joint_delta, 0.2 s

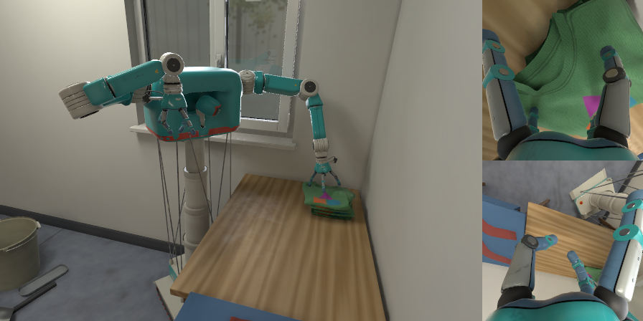R joints 71 61 -41 124 103 -110 -24, 351 -229 1283, 0 0 -100, -23 97 0, 26, tips 0 -20 123, 96 0 108, 0 20 123, -96 0 108. L joints 65 70 -121 83 -103 25 81, 406 537 899, 16 13 -98, 75 62 21, 126, tips 0 73 123, 96 0 109, 0 -75 122, -91 0 113. Torso joints 655. Base. Camera 1249 -574 1560, -76 53 -38, 56 83 3

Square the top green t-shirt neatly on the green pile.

R500500500500500500500501t500499500i501500500m500500500r500500500 L510510502505530509469500t500500500i499500501m500500500r496500496
